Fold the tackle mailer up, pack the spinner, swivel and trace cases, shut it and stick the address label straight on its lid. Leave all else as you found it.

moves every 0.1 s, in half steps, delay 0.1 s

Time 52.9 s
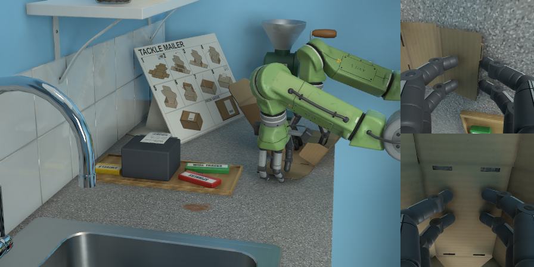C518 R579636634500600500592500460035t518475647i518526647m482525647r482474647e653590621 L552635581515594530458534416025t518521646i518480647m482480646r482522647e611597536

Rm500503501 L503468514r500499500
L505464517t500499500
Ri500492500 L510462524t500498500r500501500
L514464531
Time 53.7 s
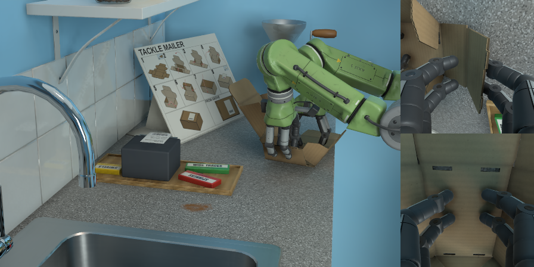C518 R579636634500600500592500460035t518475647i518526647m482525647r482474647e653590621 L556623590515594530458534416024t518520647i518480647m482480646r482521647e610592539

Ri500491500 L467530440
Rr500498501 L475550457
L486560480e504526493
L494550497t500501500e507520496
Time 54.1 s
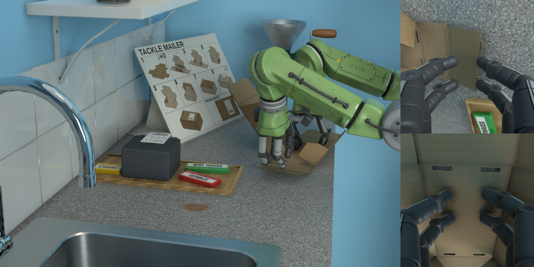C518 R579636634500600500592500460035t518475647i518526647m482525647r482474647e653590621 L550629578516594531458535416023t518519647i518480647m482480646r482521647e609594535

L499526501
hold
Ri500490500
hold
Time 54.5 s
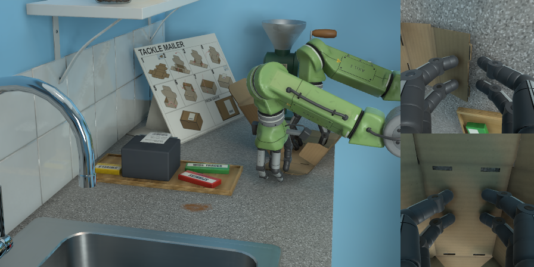C518 R579636634500600500592500460035t518475647i518526647m482525647r482474647e653591621 L550634578515594531458534416024t518520647i518480647m482480646r482521647e610595535

L500506508
Ri500490499 L504512518
L507512527500502500500
Rm500505501r500499501 L511508531
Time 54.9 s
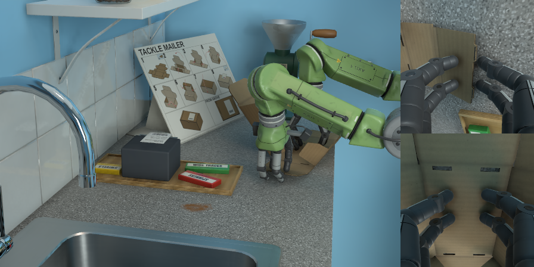C518 R579636634500600500592500460035t518475647i518526647m482525646r482474646e653591621 L551635581515594531457534416024t518520647i518480647m482480646r482521647e610596536

L512502530
L511500526
L508488523
L510468524
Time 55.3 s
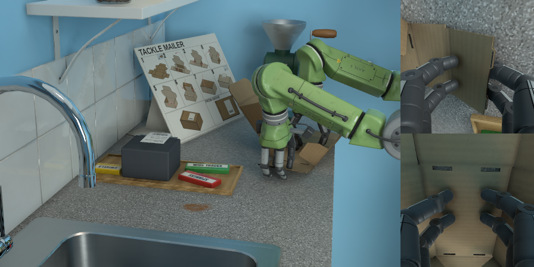C518 R579636634500600500592500460034t518475647i518526646m482526646r482474646e653591621 L553635586516594530457534416024t518520647i518480647m482480646r482521647e611597537

Rm500504501 L512448527
Rt500499500 L519440534503500503500t500499500
L526440541506500506500
L532446550507500507500
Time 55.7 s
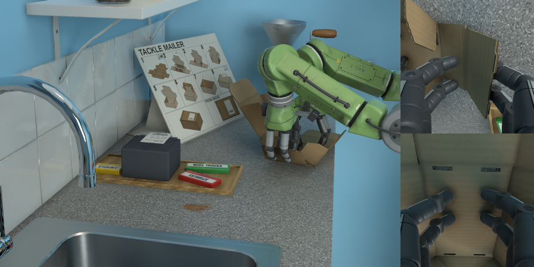C518 R579636634500600500592500460035t518475647i518525646m482526646r482475646e653591621 L558623593513594532456535417024t518521647i518480647m482480646r482521647e612593539

L533454557506500506500r500498500
L534464564r500498499
Ri500491500 L532474564
L527486557t500499500r500498499
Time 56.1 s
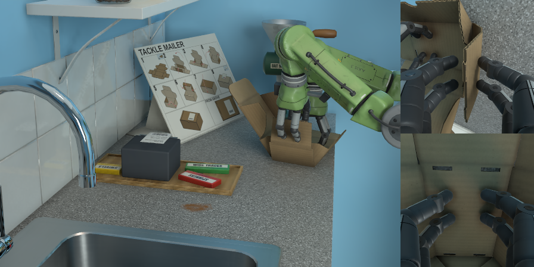C518 R579636634500600500592500460035t518474647i518525646m482526646r482475646e653591621 L564615603510593534455535418024t518520647i518480647m482480646r482521647e613592541

Rm500504502 L519492546
L515498536
L508500523t500498499
L503500511r500500501
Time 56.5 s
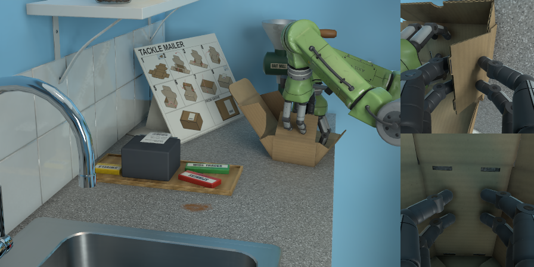C518 R579636634500600500592500460035t518474647i518525647m482526647r482474646e653591621 L569613612510593534455535418024t518521647i518480647m482480646r482520646e612592546

L489500486
L471500450
L457500422
Ri500492500 L452496413
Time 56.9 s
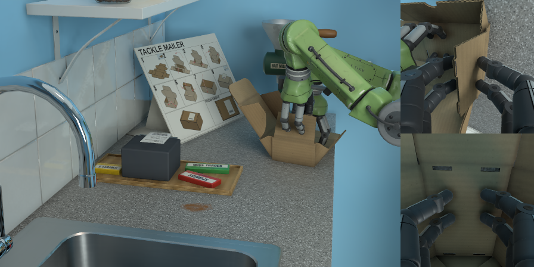C518 R579636634500600500592500460035t518474647i518525647m482525647r482474646e653591621 L565613606510593535455536418023t518519646i518480647m482480646r482520647e612592544

L460484427499500501500t500500501r500500499
L475464457497500506500t500501500
L493454490494500508500
L505458514494500508500
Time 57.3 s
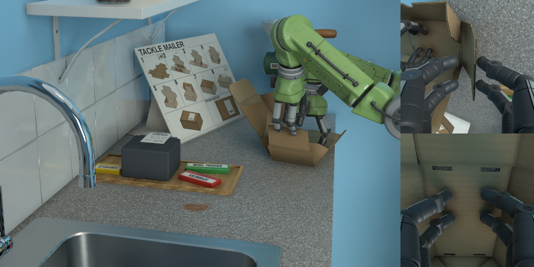C518 R579636634500600500592500460035t518474647i518525647m482525647r482474647e653591621 L559608593508593535454534418023t518520647i518480647m482480646r482520646e612587539

L510474519496500504500
L504488513
hold
Ri500493499
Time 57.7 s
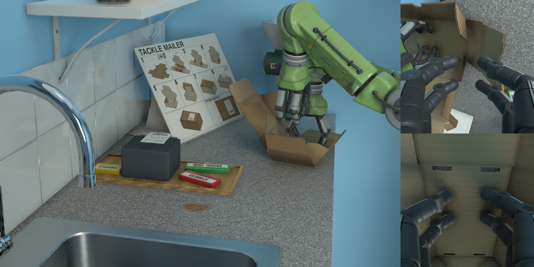C518 R579636634500600500592500460035t518474647i518525647m482525647r482474647e653591621 L561603596505595532454531417024t518520646i518480647m482480646r482520646e613583540

hold
hold
R504494499500508500500i500496500r500498502 L503502514496502501500
R510460499501514499500i500499501 L509502527493502504500
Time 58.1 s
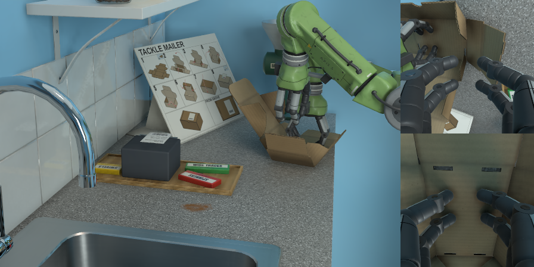C518 R579636634500600499592500460029t518475646i518520646m482526646r482475646e653591621 L560603596505595532454531417024t518520646i518480647m482480646r482520646e613582540

R517426506500512500500i500504501m500501501e506472500 L525502546489502505500
R528414515499508501500i500506500m500497499r500501499 L540504559486500508500
R536428532496504504500i500506500e515476507 L551508573483498511500
R542454549494502503500e515492510 L554520579479498512500
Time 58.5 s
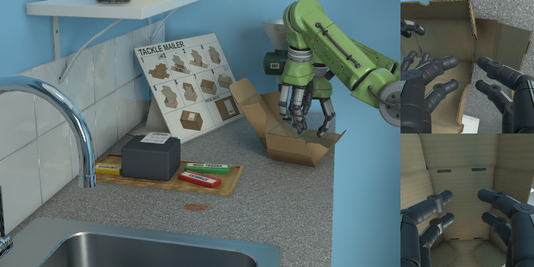C518 R584621637499600498588500453033t518474646i518524646m482527647r482474647e655585622 L567605608500598521452519414024t518520646i518480647m482480646r482520646e614582547

R539480563494500503500r500501499 L543546578476498510500
R533496568496500501500 L527570574474498508500e498510561
R530506571497500500500 L516588557482498504500e502518542
R529506567497500500500 L514594540491498503500e505530523
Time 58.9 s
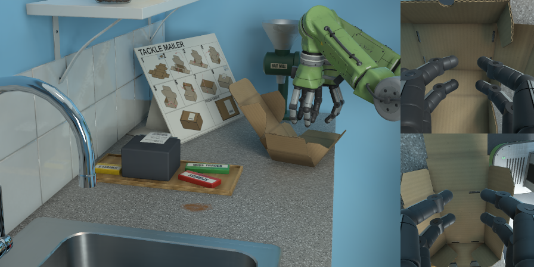C518 R591619651497600494588500453035t518474646i518525647m482526647r482475646e658584624 L573617623495600504452501412024t518520646i518480647m482480646r482520646e614583559

R519504540 L512592521e507546507
R510500513 L511584511501500501500
L507562502
R501498496 L501540499
